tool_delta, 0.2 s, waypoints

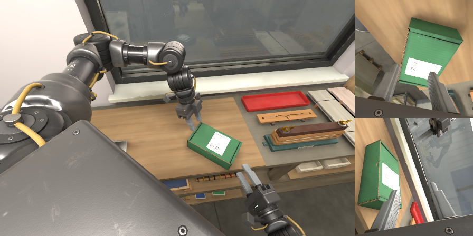R 225 557 204, -29 11 95, 9 -99 14, 45. L 75 548 406, 32 93 -20, 54 0 84, 45. Base. Head 38 52. Camera 743, 0 78 62, 100 0 0

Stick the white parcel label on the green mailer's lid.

done
